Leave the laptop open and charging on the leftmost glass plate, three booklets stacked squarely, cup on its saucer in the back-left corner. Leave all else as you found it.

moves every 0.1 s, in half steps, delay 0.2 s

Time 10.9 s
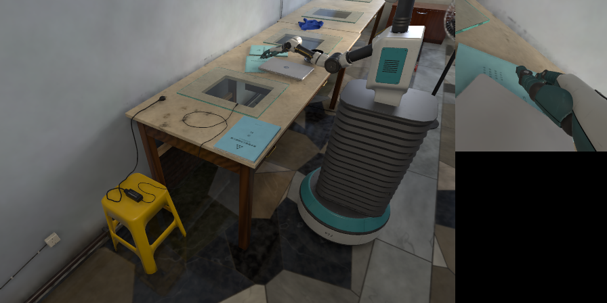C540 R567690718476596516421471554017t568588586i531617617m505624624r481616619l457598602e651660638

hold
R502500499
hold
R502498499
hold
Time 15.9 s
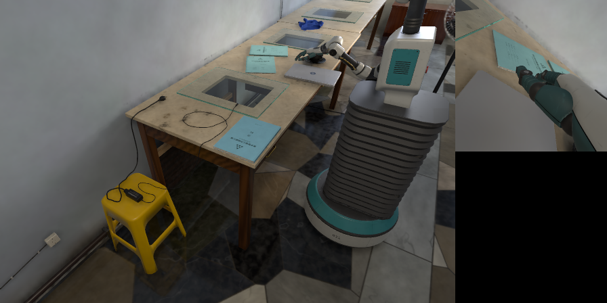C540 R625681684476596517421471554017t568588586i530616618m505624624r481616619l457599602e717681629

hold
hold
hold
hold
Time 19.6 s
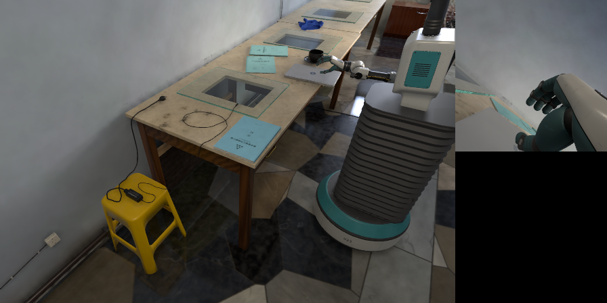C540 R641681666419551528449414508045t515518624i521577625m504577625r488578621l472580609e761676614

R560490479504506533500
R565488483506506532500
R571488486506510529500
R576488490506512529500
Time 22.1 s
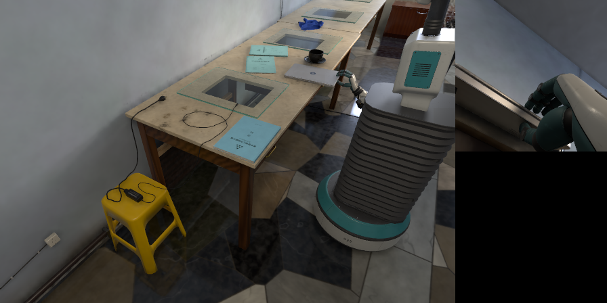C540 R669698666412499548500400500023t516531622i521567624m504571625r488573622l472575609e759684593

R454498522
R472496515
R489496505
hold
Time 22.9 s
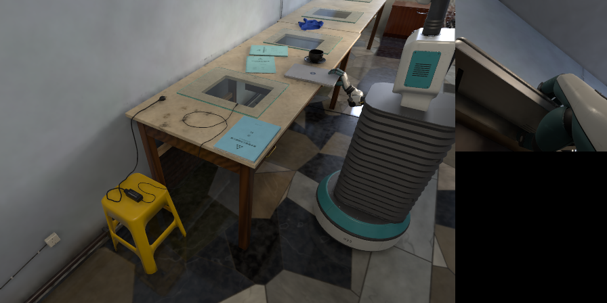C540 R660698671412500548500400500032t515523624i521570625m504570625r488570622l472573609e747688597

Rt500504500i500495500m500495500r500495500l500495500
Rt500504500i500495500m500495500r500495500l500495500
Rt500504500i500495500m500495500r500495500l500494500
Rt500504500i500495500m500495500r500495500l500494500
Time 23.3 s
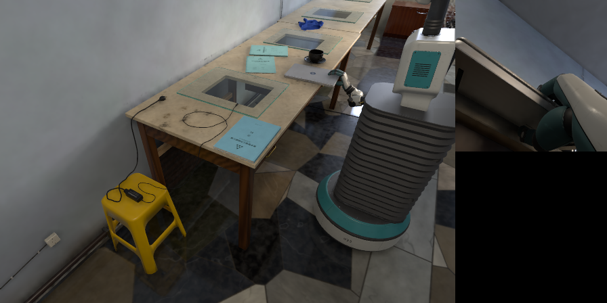C540 R660698671412500548500400500019t515529624i521563625m504563625r488563622l472566609e747688597

Rt500504500i500500499m500499500r500495500l500494500
Rt500508498i500495499m500497499r500498499l501495500
Rt503528488i499485494m500492496r500495498
Rt506543475i499475489m501487493r501493497l501496499
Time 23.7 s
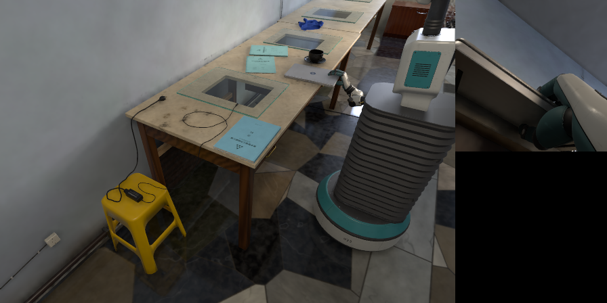C540 R660697671412499548500400500015t515531625i521561625m504561626r487560622l472560610e748688597

Rt507547470i499472486m501485492r501492497l501495499
Rm501485493
Ri501472486
Rl502494498
hold
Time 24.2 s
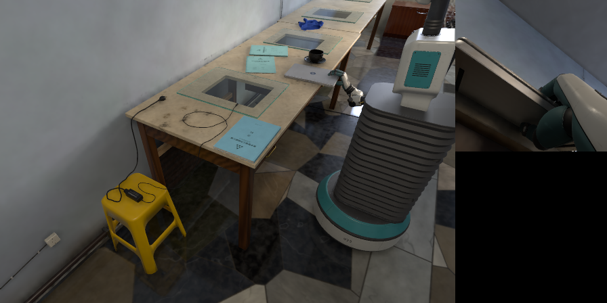C540 R660698671413500548500400499011t515534624i519560625m504560625r487560622l472560610e748688597

hold
R499478498503500508500
R499458498510502515500
R499440498516502521500t507547470i499474487l501496499
R501436497518500522500
R501432497518500522500
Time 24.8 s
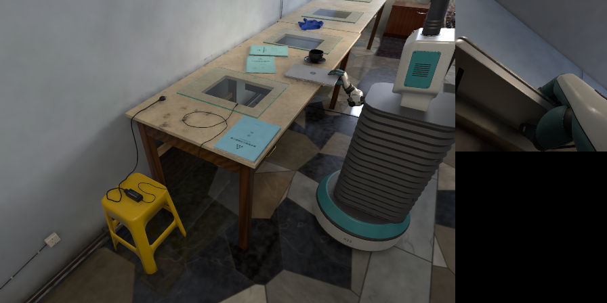C540 R660695672413496549503400496011t516533624i520558625m504558625r488559621l472558609e747688597

R498430497519502526500
R498430497521502529500m501490494r500497499
R498436497521502529500
R500454496
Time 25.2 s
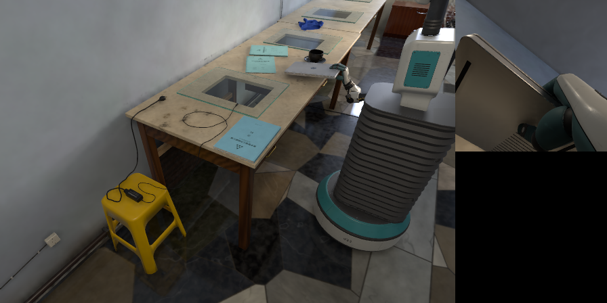C540 R660684672414482548513402486011t517531624i521557625m504556624r488556620l472557609e746688600

R500474496507500515500
hold
hold
R501488497506500513500t504550470i498476488m499491495r500497499
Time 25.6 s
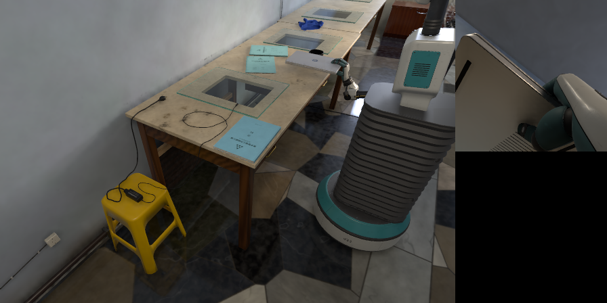C540 R659676672417471547521405478011t518531624i521557625m505557624r488556621l472557609e744688602

R501488497
R501488497506500513500
R500488496506500513500
hold
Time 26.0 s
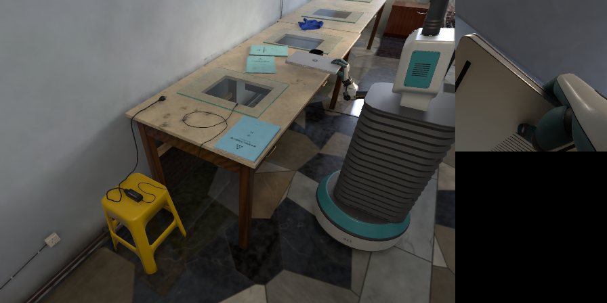C540 R659676672417469546523405478011t517531624i522557625m503556624r487556621l472557609e743688602

hold
R501488497
hold
hold
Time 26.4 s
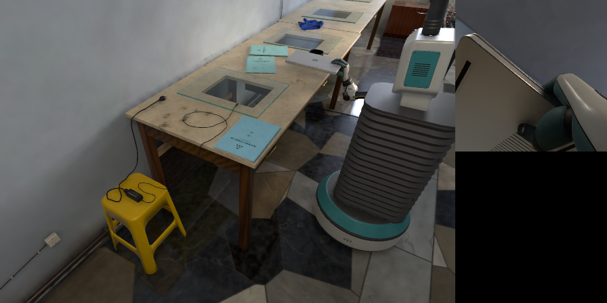C540 R659677672417468546524406477011t517531624i522557625m503556624r487556621l472557609e742688602

R501486497t503550470m501492496r501496499
R501484497
R501486497505500511500
hold
hold
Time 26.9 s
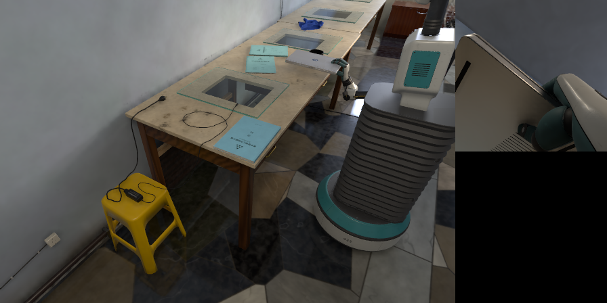C540 R659676672417468546524406477011t517531624i522557625m504557624r488556621l472557609e743688602

hold
B499502500
B497507500
B493515500
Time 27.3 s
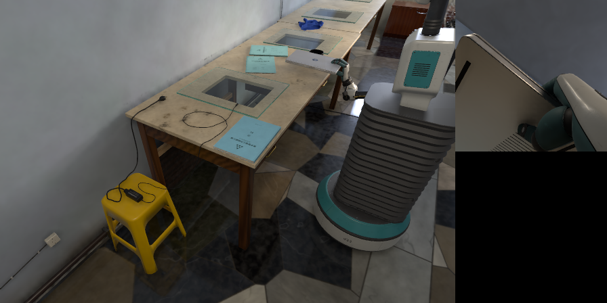C540 R659676672417468546524406477011t517531624i522557625m504557624r488556621l472557609e742688602

B489524500
R501484490 B485532500
B482539500
Rt502550470r500495498 B479545500
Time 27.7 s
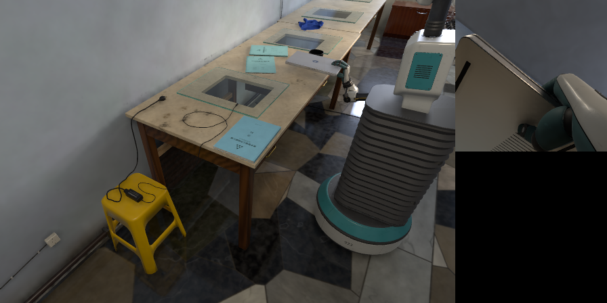C540 R658676662417468546524406477011t517531624i522557625m504556624r488556621l472557609e741688592

B477549500
B475554500
B474557501
B473558501
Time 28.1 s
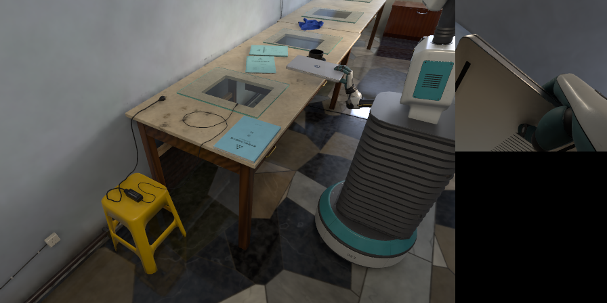C540 R656676643417468546524406477011t517531624i522557625m504556624r487556621l472558609e739688576

B473558500
B473558500
B474556500
B475552500
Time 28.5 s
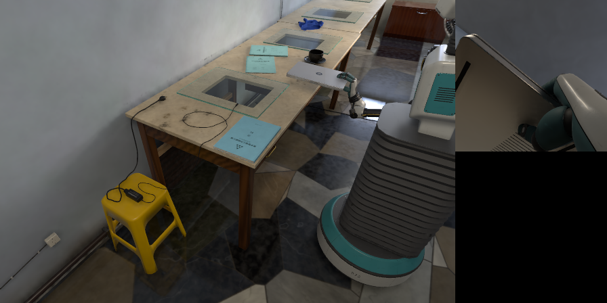C540 R652676616417468546524406477011t517530624i522557625m504556624r487556621l472558609e736688550

B477549500
B480543500
B483536500
B486529500
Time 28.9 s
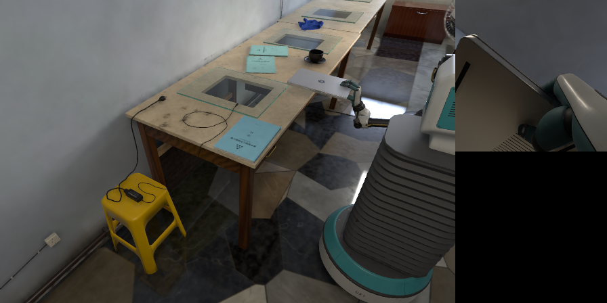C540 R649676592417468546524406477011t517530624i522557625m504556624r487556621l472558609e733688525

B490522500
B494514500
hold
hold
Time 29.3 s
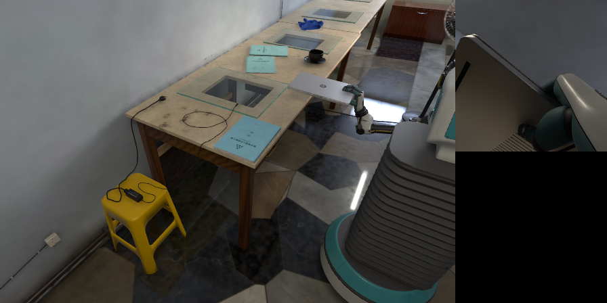C540 R648676579417468546524406477011t517530624i522557625m504556624r487556621l472558609e731688511

hold
hold
Rt501550470r501495498
hold
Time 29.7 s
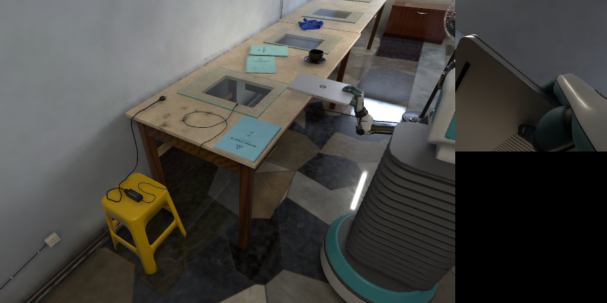C540 R648676580417468546524406477011t516530624i522557625m504556624r487556621l472558609e731688509

hold
hold
hold
hold
Rm501493497
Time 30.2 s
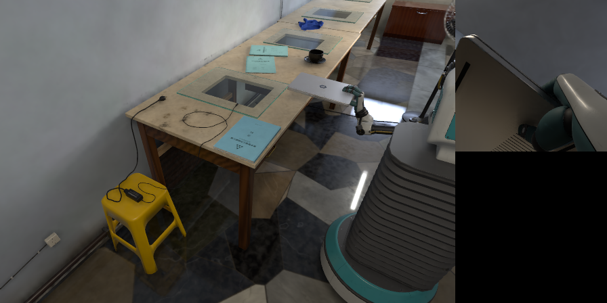C540 R648676579417468546524406477011t516530624i522557625m504556624r487556621l472558609e731688509

R493490497
R465492501
R432492505504502510500
R412488506
R409488505
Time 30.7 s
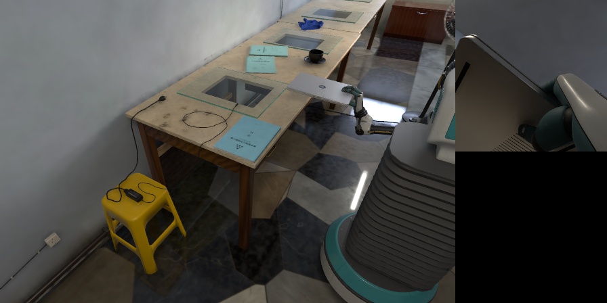C540 R644677579417468546524406477011t516530624i522557625m504556625r487556621l472558609e724690509

R409488505505502508500
R411488504
R413488505
R418490505
